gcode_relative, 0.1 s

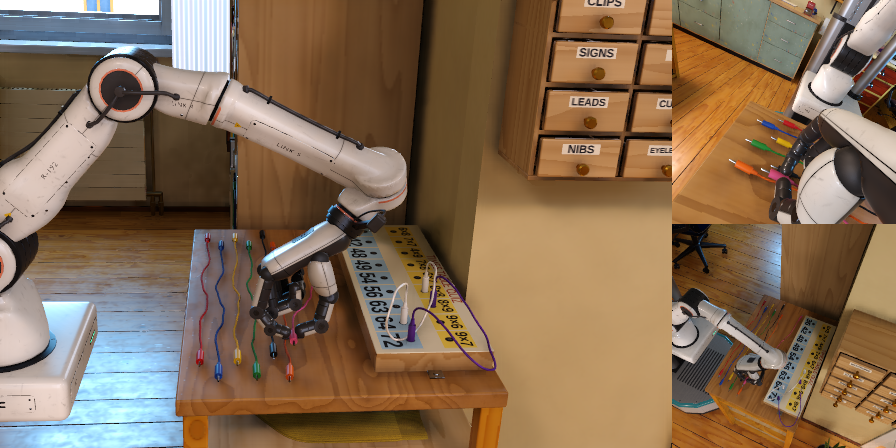R 539 -106 810, 0 -22 -98, -100 5 -1, 0, tips 24 53 154, 26 79 157, 9 64 89, -15 61 79, -31 59 72. Base. Camera 454 -1249 1438, 12 93 -35, 99 -11 5

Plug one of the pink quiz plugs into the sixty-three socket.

G91 G1 X-23.2 Y-3.1 Z2.0
M100 (thumb) 0.0 1.9 -0.8
M100 (index) 0.0 -2.0 -0.7
